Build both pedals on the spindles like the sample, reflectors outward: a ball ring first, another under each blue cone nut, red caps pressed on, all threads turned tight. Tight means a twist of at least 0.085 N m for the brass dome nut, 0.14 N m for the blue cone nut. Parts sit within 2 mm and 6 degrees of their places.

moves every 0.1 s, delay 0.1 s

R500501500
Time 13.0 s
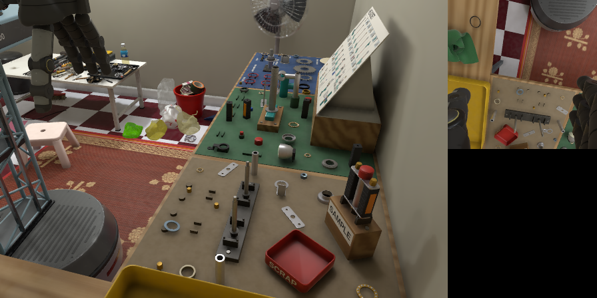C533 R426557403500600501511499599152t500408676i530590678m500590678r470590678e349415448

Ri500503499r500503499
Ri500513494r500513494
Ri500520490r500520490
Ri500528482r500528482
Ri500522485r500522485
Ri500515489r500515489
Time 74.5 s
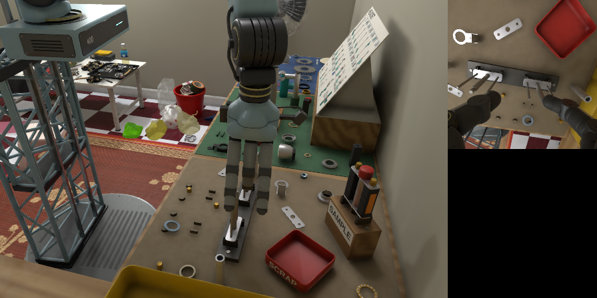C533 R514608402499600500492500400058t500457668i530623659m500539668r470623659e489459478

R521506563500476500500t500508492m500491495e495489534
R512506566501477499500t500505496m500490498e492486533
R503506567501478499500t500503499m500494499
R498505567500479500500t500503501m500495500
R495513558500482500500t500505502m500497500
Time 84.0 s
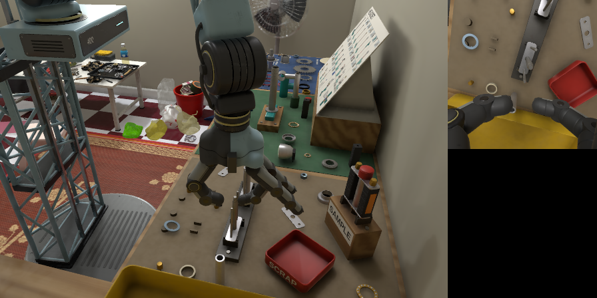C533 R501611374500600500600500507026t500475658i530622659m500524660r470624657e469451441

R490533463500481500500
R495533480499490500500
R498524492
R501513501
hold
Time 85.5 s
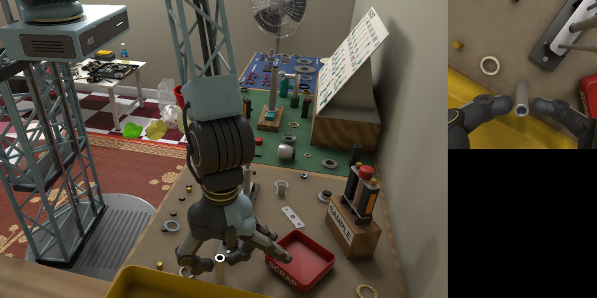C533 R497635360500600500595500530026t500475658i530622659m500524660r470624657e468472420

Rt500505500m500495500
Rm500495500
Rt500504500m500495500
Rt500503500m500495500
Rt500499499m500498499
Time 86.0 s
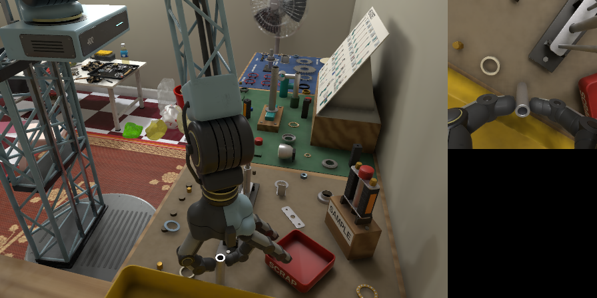C533 R497634360500600500595500530017t500479658i530624657m500519661r470624657e468471420

Rt500501498i500497503m500496497r500497502
Rt500503497i500493506m500494496r500493506
Ri500493506m500494497r500492506
Rt500505498i500492506m500493497r500492506
Ri500492506r500492506
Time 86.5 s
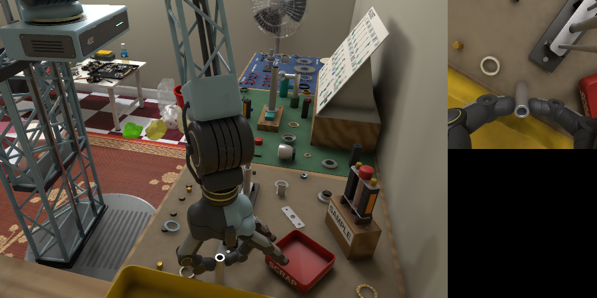C533 R497634360500600500595500530015t500479657i530618662m500517659r470617663e468472420

Ri500492506r500492505
Ri500492505r500492505
R500498500i500492505r500492505
R500489502i500492505r500492505
R499477506500501500500i500492505r500492505
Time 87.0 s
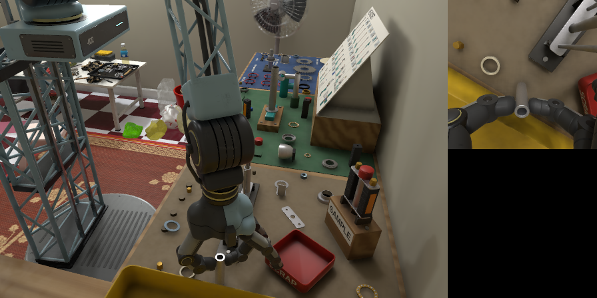C533 R497634360500600500595500530014t500479657i530607670m500517659r470606670e468471420

R495464518500504500500i500492504r500491504
R493454530500508500500e494454533
R494452543500513500500r500495502e496451544
R498455549501516501500i500496501e498455550
R511458541501518501500e502466549
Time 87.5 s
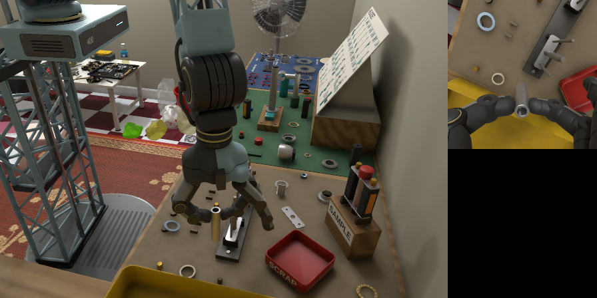C533 R495613374501600500599499516014t500479657i530597675m500517659r470595676e465453433

R524461528501517501500e507478544
R526476515501513501500
R519493508501508501500
R509501503500504500500
hold
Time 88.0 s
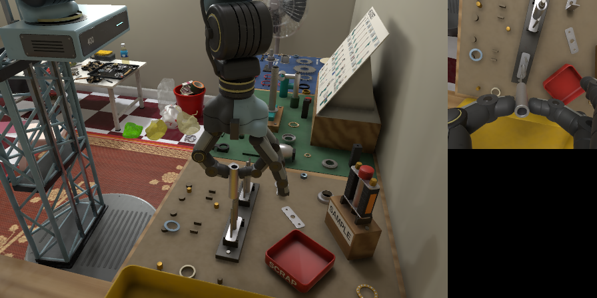C533 R504599385500600501600500493014t500479657i530594676m500517659r470595676e468443451

R500501500500500500500
hold
R500502501
R501504508500500499500
R501507513
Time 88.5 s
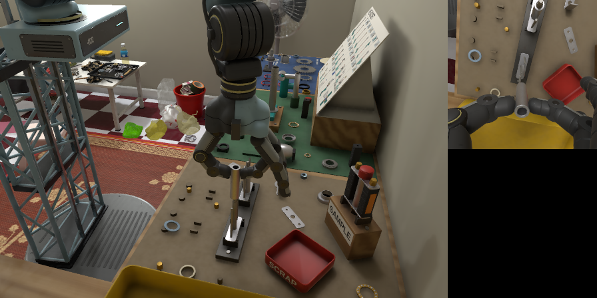C533 R504600385500600500600500493014t500479657i530594676m500517659r470595676e468443451

R501510511500500499500
R501511505
R500511501
R499512499
R500515500
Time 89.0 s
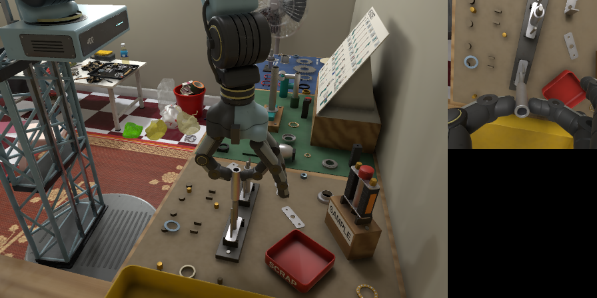C533 R505605389501600500600499492014t500479657i530594676m500517659r470595676e469444451

R500519500
R500528500
R499536500
R500536500
R500531500e509519491
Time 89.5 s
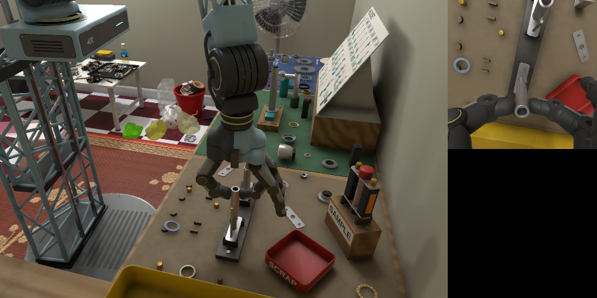C533 R505618389501600501600499492014t500479657i530594676m500517659r470595676e473452445

R499522500499500499500
R500514501
R500506500
hold
hold
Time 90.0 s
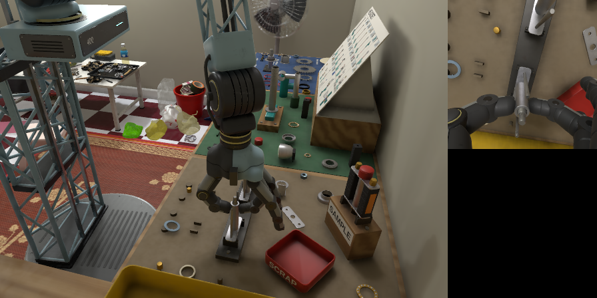C533 R505626389502600500600498492014t500480657i530594676m500517659r470595676e476459442

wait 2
Rt500502499m500496499
Rt500500499m500499500
Rt500499500m500501500
Rt500499500
Rt500499500m500501500
Rt500498500i500502499m500502500r500502499
hold
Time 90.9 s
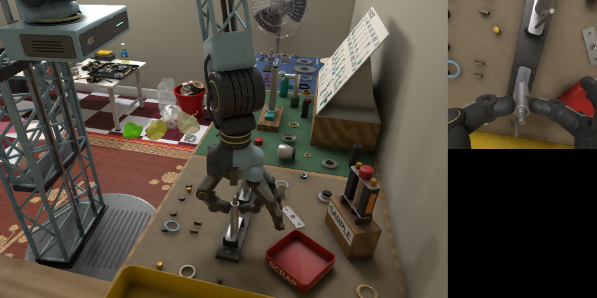C533 R505626389502600500600498492017t500478657i530594676m500519660r470595676e476459442

hold
Rt500497501i500510495m500503500r500510495
R500500500i500519490m500503500r500519489
R500494501i500518490m500503500r500520488
R500484502i500518488r500518488
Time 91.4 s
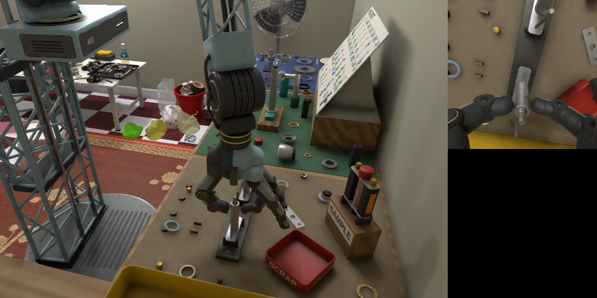C533 R505626389502600500600498492024t500475658i530608669m500522660r470608669e476459442

R500473510500503500500i500512491
R499464524501508500500i500509493r500507494
R499468541501513501500t500497500m500503500
R499482557500517501500i500502498r500502498
R499495567500520501500e506483552
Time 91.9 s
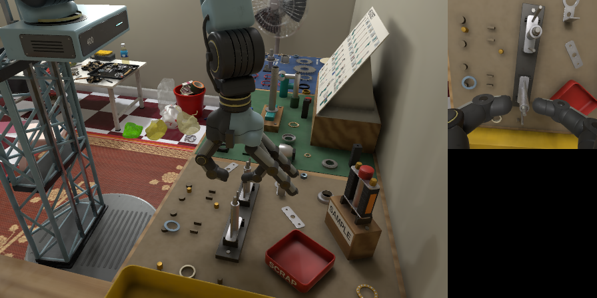C533 R505611402502600500598498479028t500473658i530624658m500525660r470623658e472447453

R499500569501520501500r500501499e507487553
R499501569501520501500i500503497
R499501569501521501500
R499501569501521500500
R499501569501520500500
